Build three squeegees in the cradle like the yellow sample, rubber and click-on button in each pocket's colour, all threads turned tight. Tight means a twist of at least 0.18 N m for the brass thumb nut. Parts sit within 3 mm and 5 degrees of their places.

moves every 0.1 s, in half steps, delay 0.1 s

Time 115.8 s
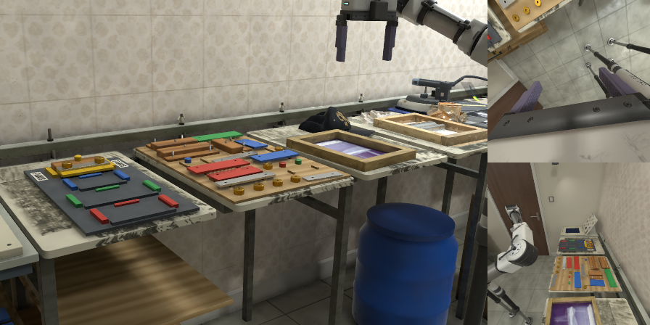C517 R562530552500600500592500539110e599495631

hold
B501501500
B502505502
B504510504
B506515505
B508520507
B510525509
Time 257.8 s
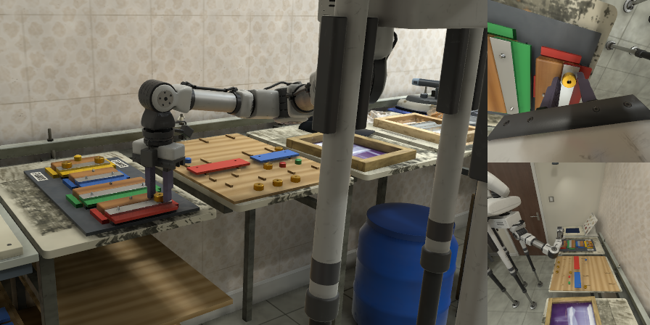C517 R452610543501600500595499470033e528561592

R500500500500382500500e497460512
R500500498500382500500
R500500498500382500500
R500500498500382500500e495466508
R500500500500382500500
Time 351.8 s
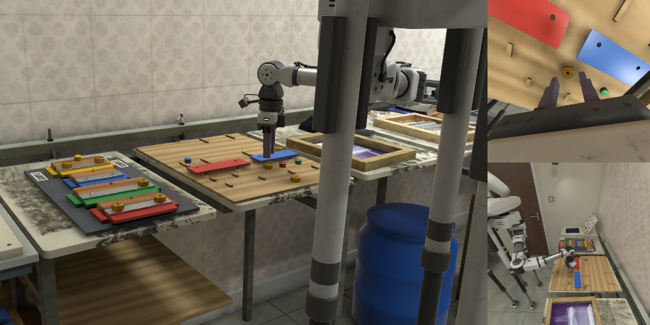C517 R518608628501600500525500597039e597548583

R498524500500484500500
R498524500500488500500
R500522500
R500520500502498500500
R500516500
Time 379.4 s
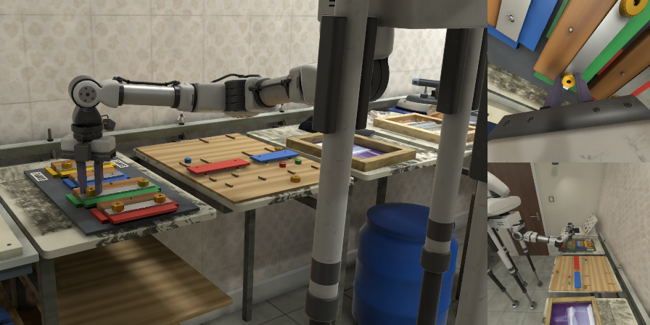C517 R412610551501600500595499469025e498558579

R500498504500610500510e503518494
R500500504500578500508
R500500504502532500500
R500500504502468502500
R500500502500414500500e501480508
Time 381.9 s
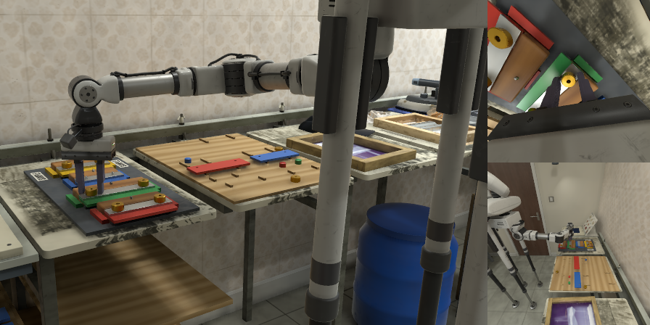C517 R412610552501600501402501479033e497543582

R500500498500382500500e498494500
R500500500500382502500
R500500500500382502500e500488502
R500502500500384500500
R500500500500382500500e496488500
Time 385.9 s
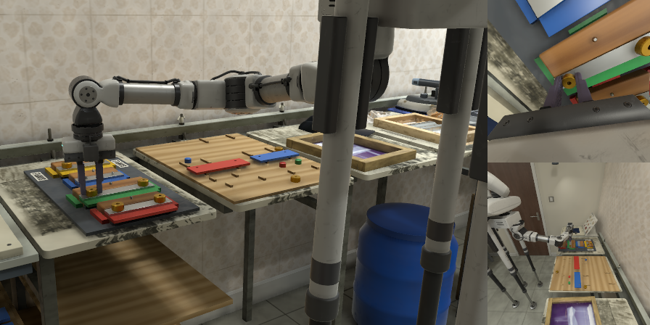C517 R412611551501600500592499540025e498554580

R500500498500498500500
R500500498500504500500
R500500498500518500500
R500500498500532500500
R500500500500532500500
R500500500500524500500
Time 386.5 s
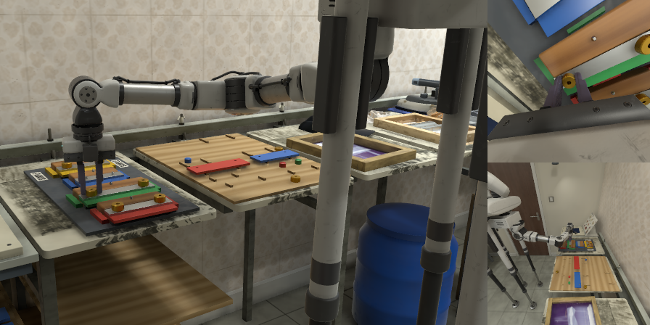C517 R412611551501600501596499528025e498556579

R500500500500514500500
hold
hold
R500500500500502500510
R500500500500502500508
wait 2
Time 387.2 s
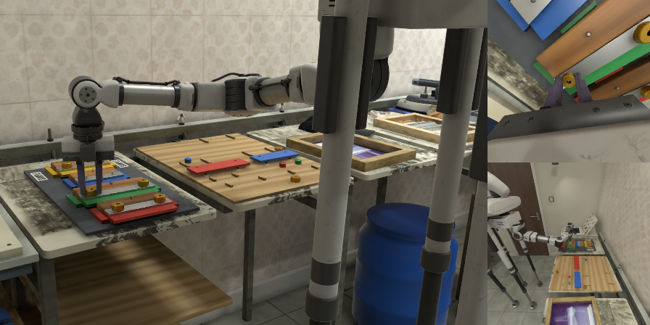C517 R412611551501600501598499521025e498556579

hold
hold
hold
hold
R502480500
R504460500500500500506e501478508
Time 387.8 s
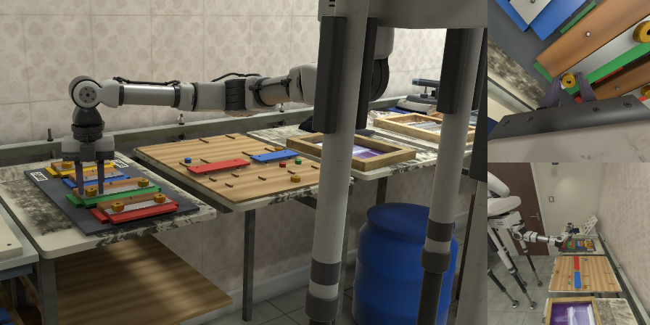C517 R412610551501600501598499520033e498556579

R519448508500494500500e514474518
R540452517500488500500e533480528
R571466530500478500500e564490541
R594480539500472500500e587500548
R608492546500468500500e603506548
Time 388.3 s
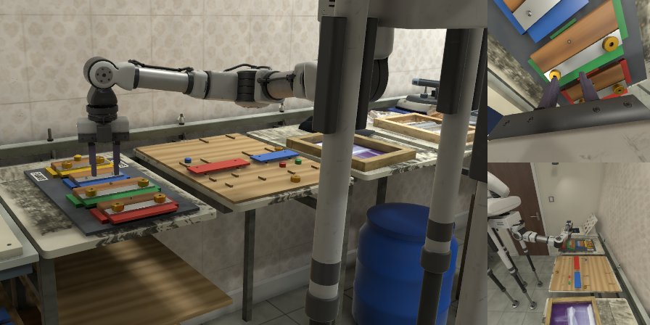C517 R428599558500600501593500536039e509552588

R610498546500466500500e608508540
R612500545500466498500e615504535
R612502545500466498500e616502527
R612502545500466498500e616496521
R610502544500466498500e619472517
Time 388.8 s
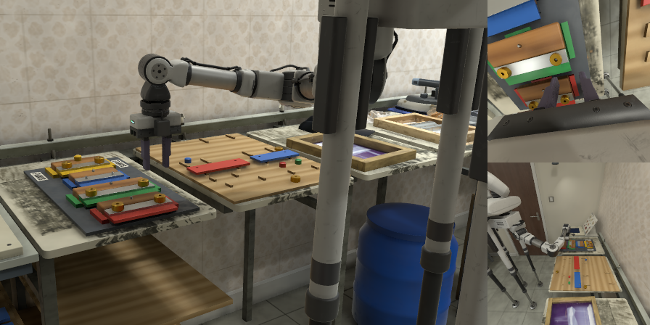C517 R456599569500600501579500562039e539553596

R612500545500466498500e622466510
R611500547498466498500e625472500
R611502547498466498500e624488488
R610502544500466498500e623494478
R610500544500466498500e620492469
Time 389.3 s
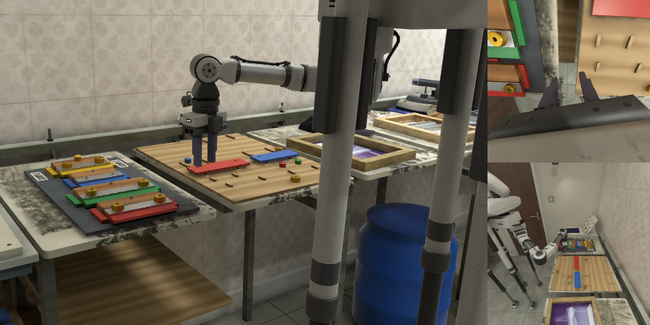C517 R481599579500600500559500581039e570547594

R610500544500468498500e619490461
R610500546500468498500e612486454
R610500544500466498500e611486446
R610500544500466498500e599488441
R608502544500466498500e596484436
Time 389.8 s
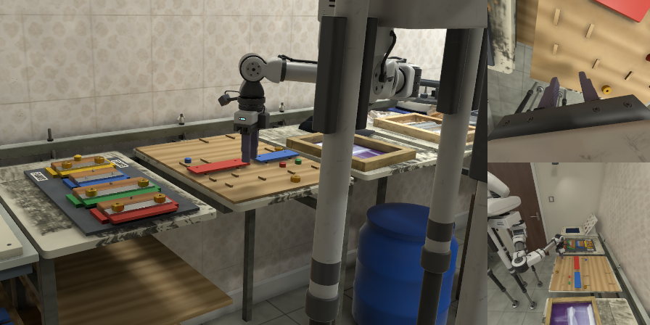C517 R509599591501600500533500594039e599544582

R608504546500466498500
R604510544500468500500
R589524536500472500500
R567536528500478498500
R538536516500488498500
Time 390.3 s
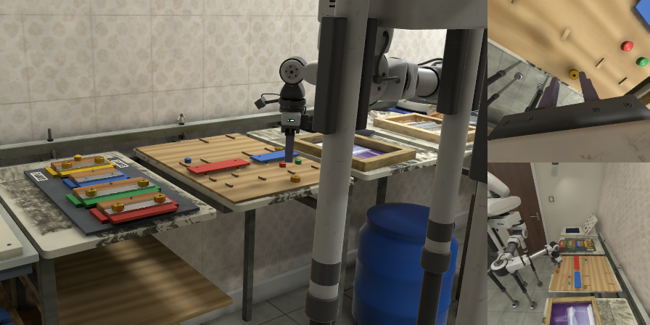C517 R534605601501600500507500600039e617544566

R517530508
R504518502
Re500494502
hold
R500500500
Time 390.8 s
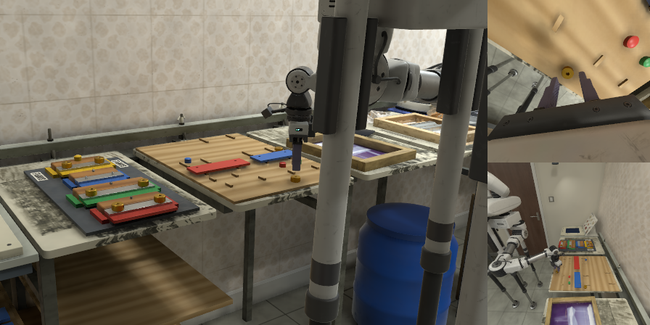C517 R535608602501600500507500600039e618545565

R500500500500498500500
hold
R500500500500500500500
hold
R500502500
R500514498
R500526496
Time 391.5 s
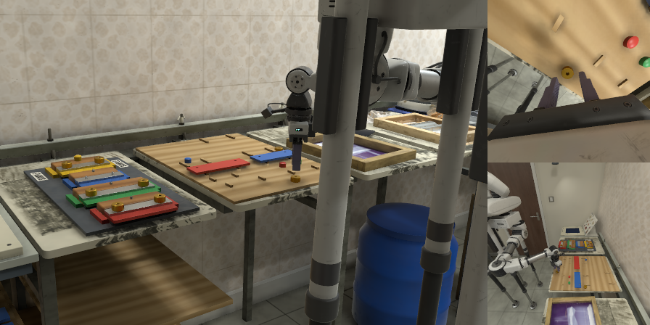C517 R535608602501600500506500600039e618545564

R500532496500502500500
R500528500
R498522500
R500518500
R500510500
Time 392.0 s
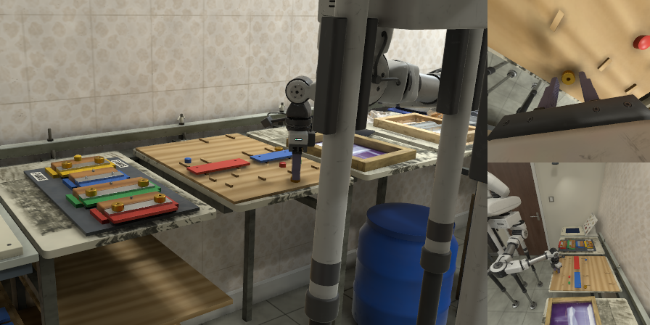C517 R535615601501600500507500600039e617549564

hold
hold
R500500500500500500461
hold
hold
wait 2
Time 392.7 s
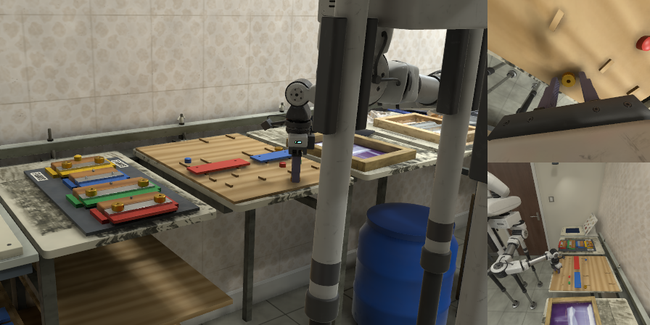C517 R535616601501600500507500600027e617549564

hold
hold
hold
R500480500
R498458498500498500500
R484436496500494500500
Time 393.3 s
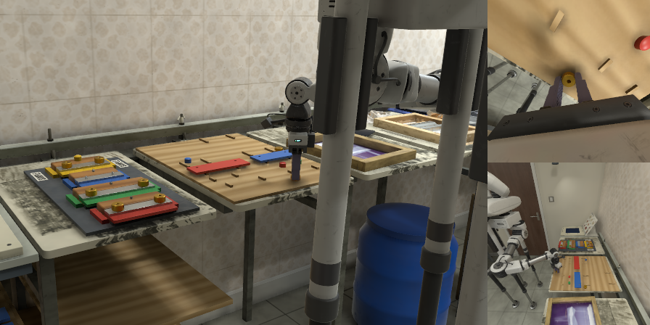C517 R535612601501600500507500600025e617547564

R466430496500490500500
R436440493500482500500e458470552
R411460490500474500500e438476568
R393480486500468500500
R385492487500466500500
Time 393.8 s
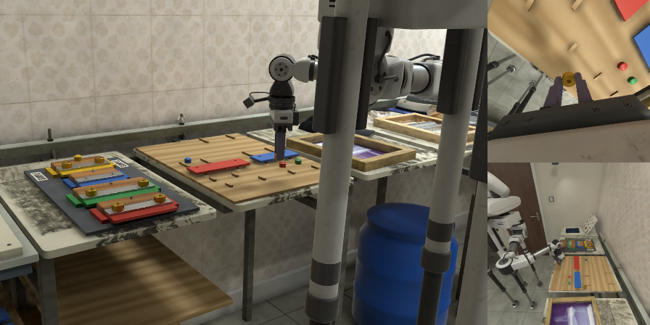C517 R518599599501600500489500599025e606541577

R383498487500464502500
R383500487500464502500
R383500487500466502500e391496554
R383498487500466500500e388492548
R383498487500466500500e385494539
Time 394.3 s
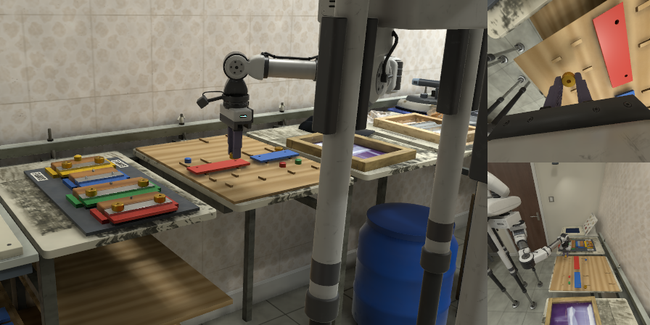C517 R488599596501600500459500591025e578541593

R383500485500464502500e388500530
R383500485500464502500e387500522
R383498487500466502500e388498514
R383498487500466500500e381492507
R385500487500466500500e383492499
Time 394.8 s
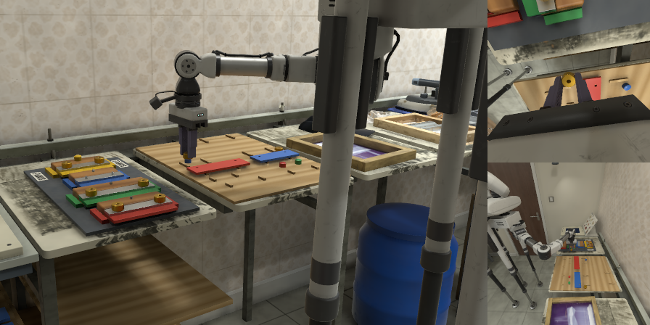C517 R458599592501600500433501574025e548540598

R385500487500464500500e386494491
R385500487500466502500e387496483
R383500487502466502500e388496475
R385502487502466502500e389498467
R399506489502470502500e401500465
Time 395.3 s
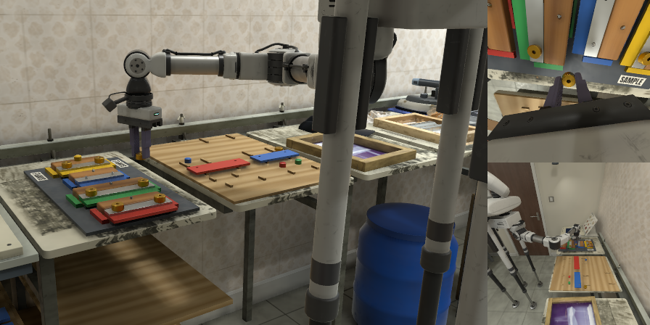C517 R428599589501600500414501550025e518539593

R417512491500476500500e419502465
R446516496500484500500e449506474
R472518499500490502500e473508487
R490512503e494502497
Re496502500
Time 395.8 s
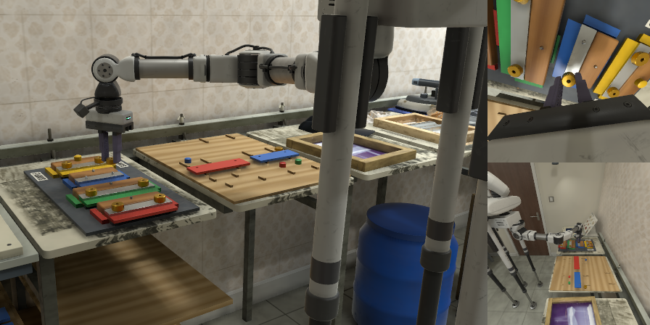C517 R415603587501600500407501538025e506540588

R498500500
R500500500
hold
hold
hold
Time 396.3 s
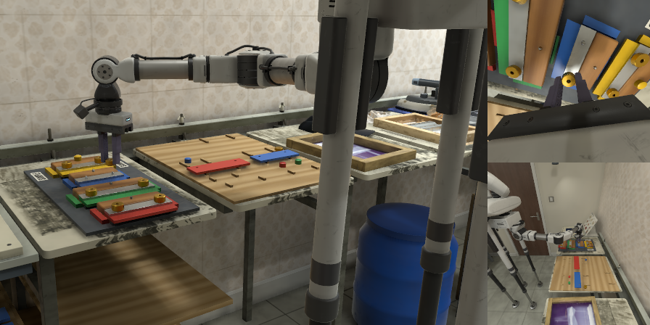C517 R415603587501600500408501538025e506540588

R501514506
R503528510502500498500
R503530510
R501520506
R502514504
R502512502
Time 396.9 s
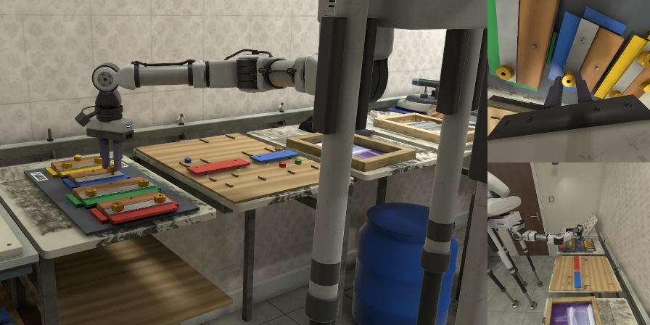C517 R416608589501600501408501538025e506543587

R500508500
hold
hold
R500504500500544500500
R500504500500588500500e500502500
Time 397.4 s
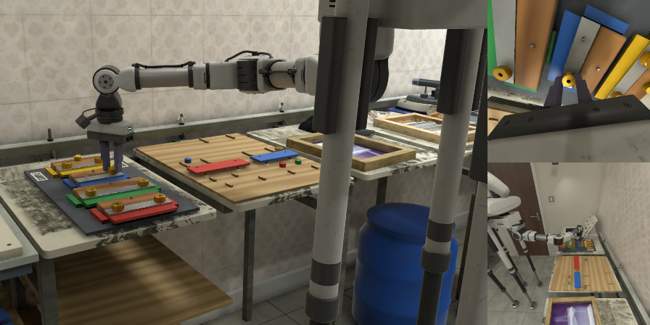C517 R416609589501600501412501547025e506544587

R500504502500612500500
R500504502500614500500
R500504502500614500500e500510498
R500504502502614500500
R500504502502614500500e500508498
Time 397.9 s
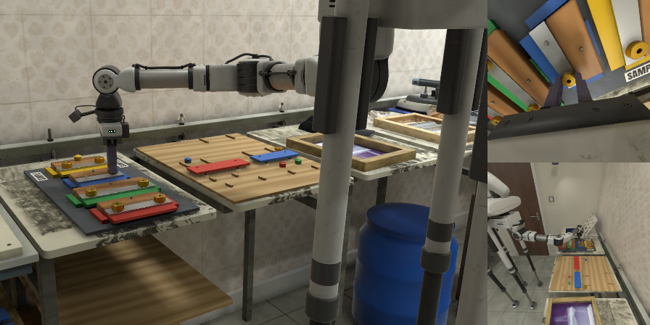C517 R416609589501600501489499599025e506545587

R500504502500614500500
R500504502500614500500e502504500
R500504502502614500500
R500504502502614500500
R500504502502614500500e502510498
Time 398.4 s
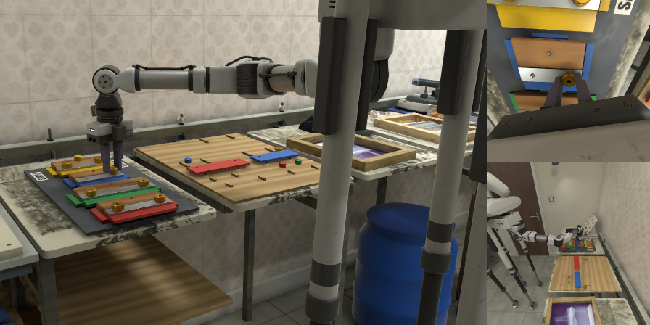C517 R416609589501600501577498564025e506547587

R502504502502614500500
R502504502502614500500
R502504502500616500500e502512498
R502504500500616500500
R502504500500614500500
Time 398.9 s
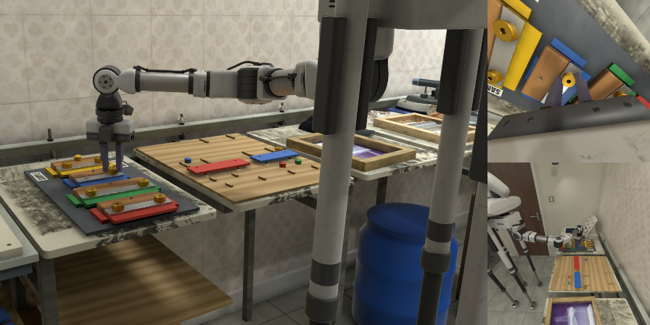C517 R416609589501600501595499470025e506550586

R500504500502614500500e500514496
R500504500502614500500
R500504502500608500510e502512496
R500504502500576502508
R500504502500532500500
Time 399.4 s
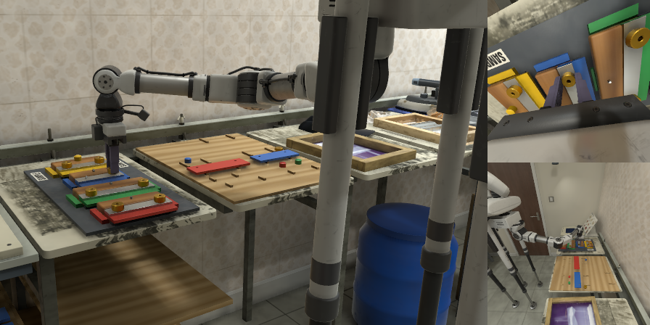C517 R416609589501600501537500407025e506553585

R500504502500468500500
R500500500500416500500e502488504
R500498500500388500500
R500498500500382500500e501480506
R500500500500382500500
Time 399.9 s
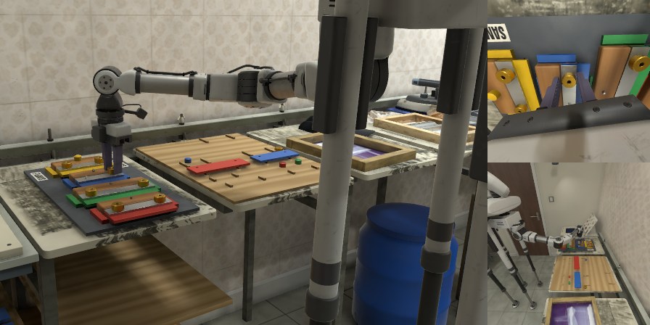C517 R416610590501600501591499458033e506551586

R500500500500382500500
R498500498498382500500e498488502
R498500498500382498500
R500500500500382498500
R500500500500382500500e500490502
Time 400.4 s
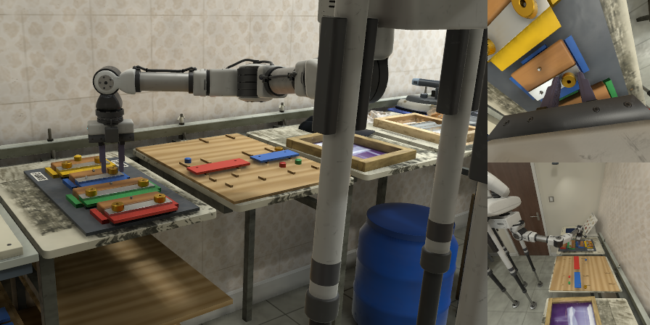C517 R416610589501600501588498548033e506548586

R500500500498382500500
R500500500500382500500e500488502
R500500498500382500500
R500498500500382500500e500484504
R500500500500382498500
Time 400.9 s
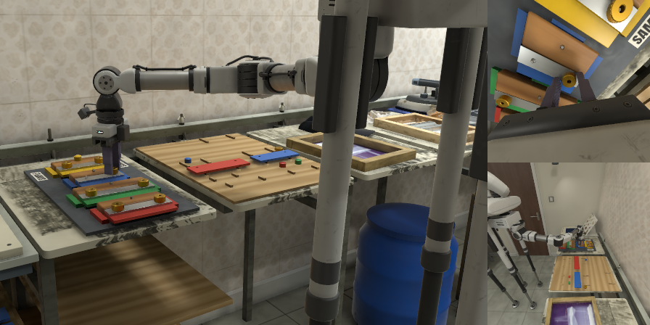C517 R416610589501600501504499600033e506545587

R500500500500382498500
R500500500500382500500e500490502
R500500500498382500500
R500500500500382500500
R500500498500382500500e500496500
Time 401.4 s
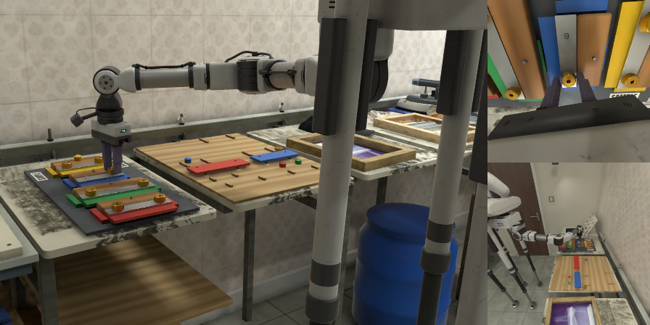C517 R416609589501600501416500554033e506544587

R500500500500382500500
R500500500500382500500e498488502
R500502498500382500500
R500500500500382498500
R500498500500382498500e498496498
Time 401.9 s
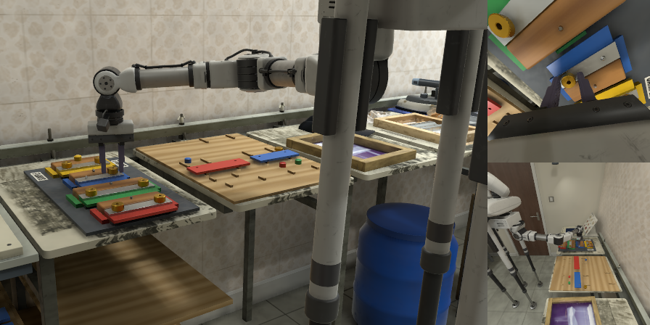C517 R416610589501600501416502446033e506542588

R500500500500382500500
R500500502498384500500e502492500
R502502500498390500500
R500498500500428500500
R500498500500470500500
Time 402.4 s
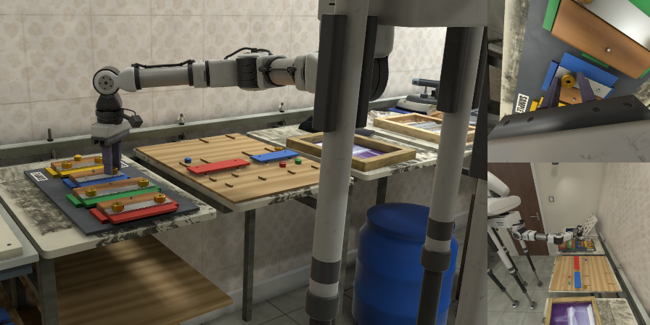C517 R416610589501600501481501402033e506541588

hold
hold
R500500500500506500467
R500500500500518500500
R500500500500554500500e500498500
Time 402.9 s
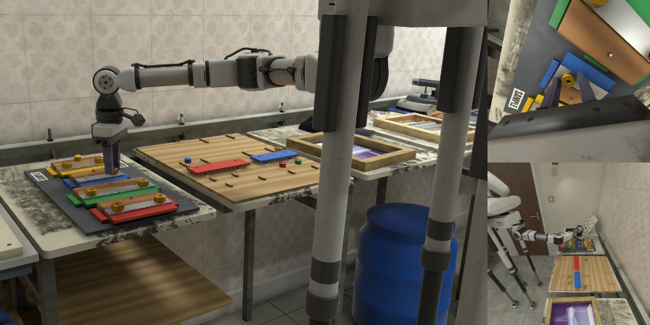C517 R416609589501600501479501402032e506541587

R500502500500592500500
R500502500502612500500e498502500
R500500500502616500500
R500500500500616500500e500504500
R500502500500616500500
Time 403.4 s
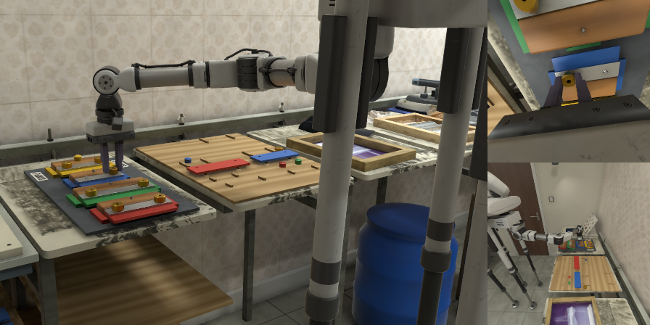C517 R416609589501600501410501457024e506542587

R500500502502616500500e500502500
R500500500502616500500
R500500500500616500500e500502500
R500500500500616500500
R500500500502616500500
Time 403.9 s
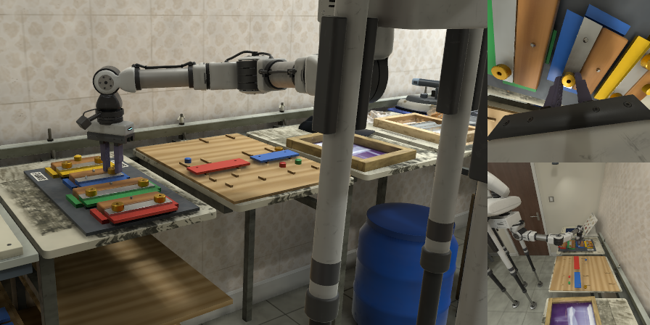C517 R416609589501600501416501554024e506543587

R500500500502616500500e500504500
R500500502500616500500
R500500502500616500500
R500500500502616500500e500508498
R500500500502616500500
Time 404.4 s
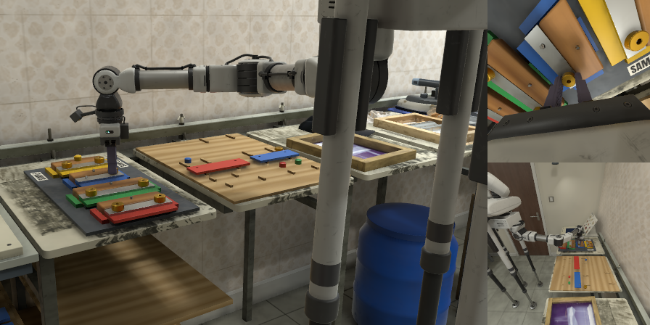C517 R416609589501600501502499600024e506546587

R500500500502616500500e500506498
R500502500500616500500e502502500
R500500502502616500500
R500500502502616500500
R500500502502616500500
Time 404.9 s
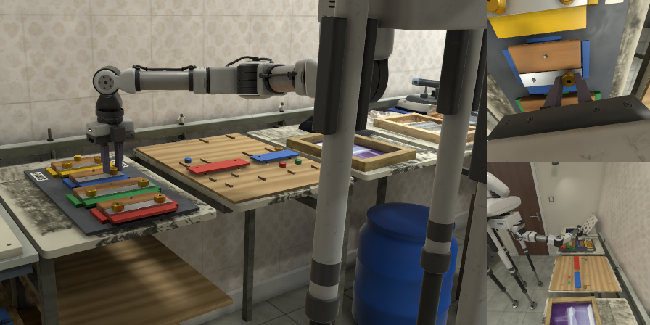C517 R416609589501600501586498551024e506548587

R500500500502616500500e500508498
R500500500502616500500
R500500500500616500500e500508498
R500500500500616500500
R500500502502616500500e500512496
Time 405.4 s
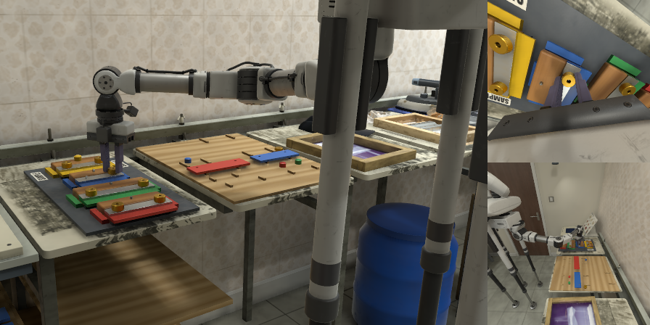C517 R416610589501600501589499454024e506551586

R500500500502616500500
R500500500500610500510e500512496
R500500500500576500509
hold
R500500500502468500500
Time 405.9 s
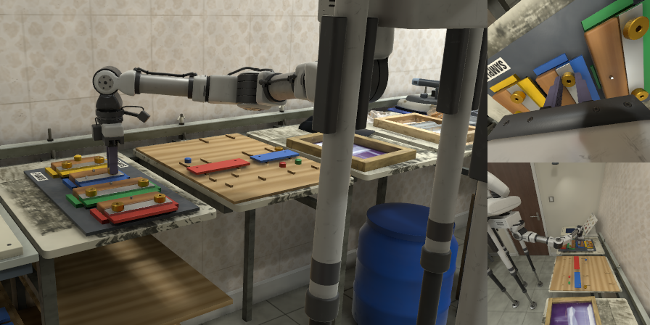C517 R416610589502600501535500406030e506553585

R500500500500416500500e502486504
R500500500500386500500
R500500500500382500500e501482506
R500500500500382500500
R500500500500382500500
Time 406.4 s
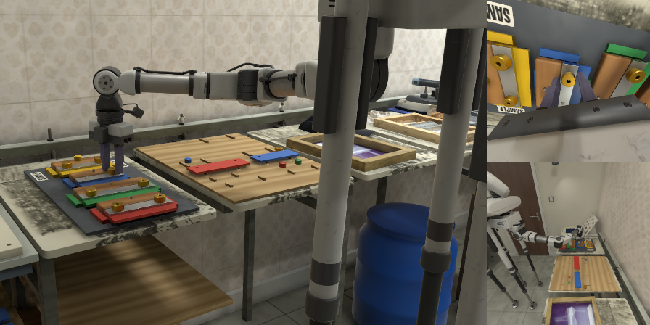C517 R416610589501600501594499467033e506550586

R500500500498382498500e498484502
R500500500500382498500
R500498500500382500500
R500500498498382500500e500490502
R500500500498382500500
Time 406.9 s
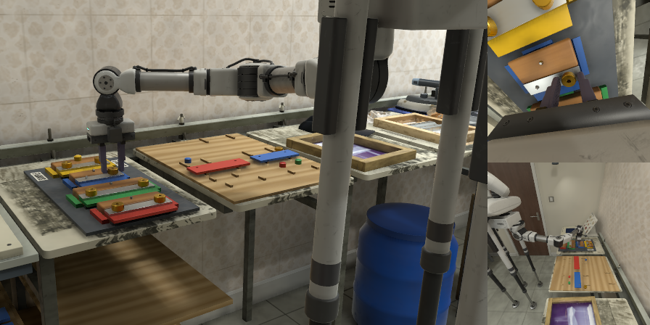C517 R416610589501600501569499572033e506547587

R500500500500382500500
R500500500500382500500e498488502
R500500500500382498500
R500500500500382500500
R500502498500382500500e500492502
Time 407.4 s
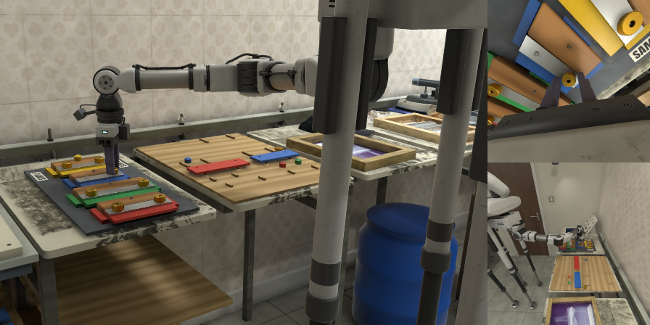C517 R416610589501600501473500596033e506545587

R500500500500382500500
R500498500500382500500
R500500500500382500500e498490502
R500502500500382498500
R498500500500382498500
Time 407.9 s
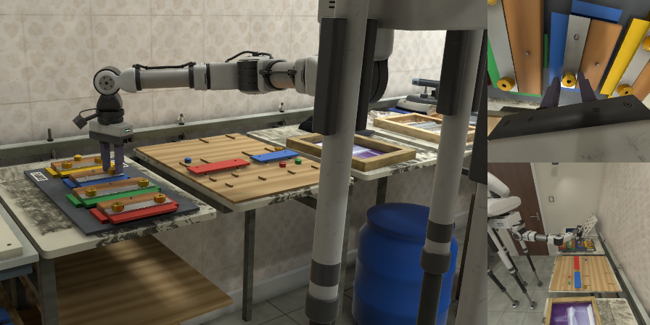C517 R416610590501600501407501536033e506543588

R500500500498382500500e498496500
R500500500498382500500
R500500500500382500500e502494500
R500500498500382500500
R500500500500382500500e502490502
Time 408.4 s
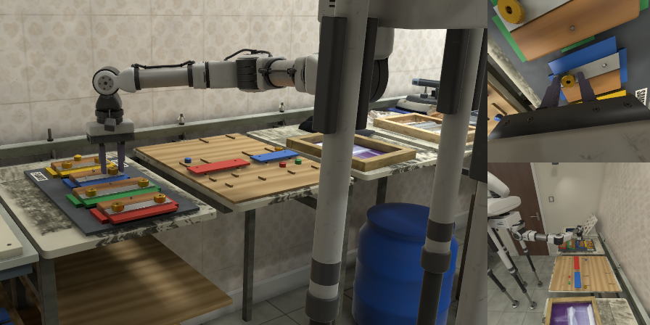C517 R416610589501600501422502438033e505542587

R500500502500384500500
R500500502500390500500
R500500500498428500500
R500500498500470500500
R500500500
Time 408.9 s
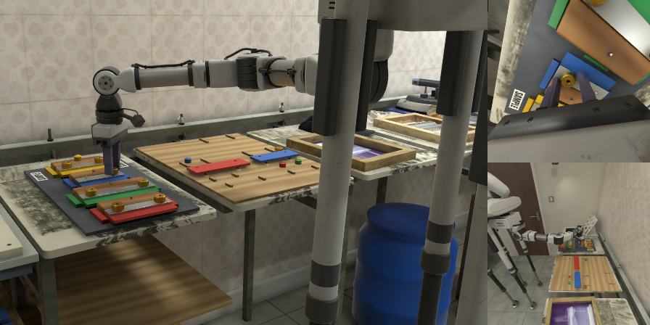C517 R416610589501600501483501401033e506542588

hold
hold
hold
R500500500500506500467e498492500
R500500500500518500500
R500498500500554500500
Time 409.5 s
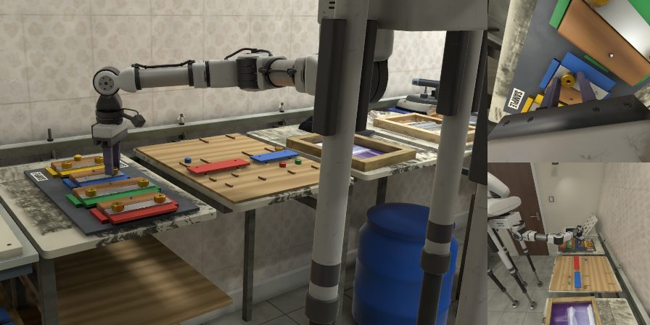C517 R416610590501600501481502402033e506541588

R500502498500590500500
R500500500500610500500e500500500
R500500500500614500500
R500500500500616500500
R500500500500616500500e502508498
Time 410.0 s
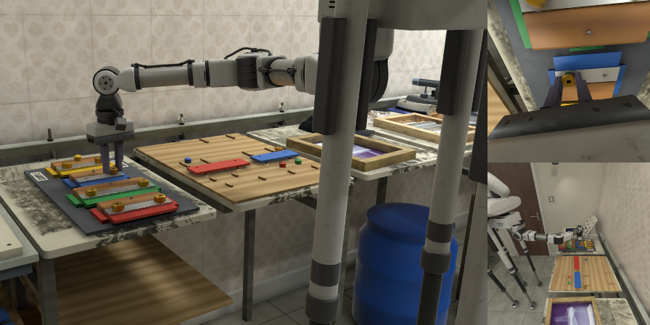C517 R416610589501600501415502447025e506542587

R500500500502616500500
R500500500502616500500e500502500
R500500500500616502500
R500500500500616502500e502500502
R500500500500616500500
